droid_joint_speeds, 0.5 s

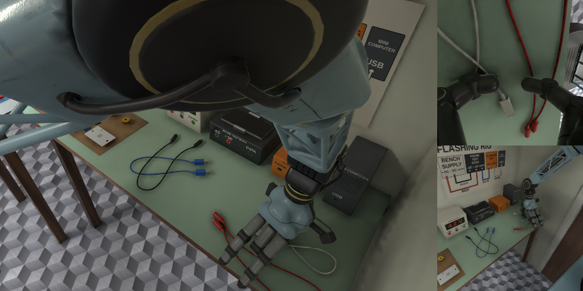R joints 51 60 32 100 -47 48 -165, 598 -303 11, -20 2 -98, -97 11 21, 29, tips 0 -27 157, 30 125 157, 0 25 160, -30 124 157. Torso joints 580. Camera 248 -457 676, 52 50 -69, 71 -70 3

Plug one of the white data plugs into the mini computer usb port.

[-0.02, 0.01, 0.00, -0.02, 0.01, 0.01, 0.01, 0.80, 0.000, 0.000, 0.002, 0.000, 0.000, 0.000, 0.000, 0.000, 0.000, 0.000, 0.000, 0.000, 0.000]
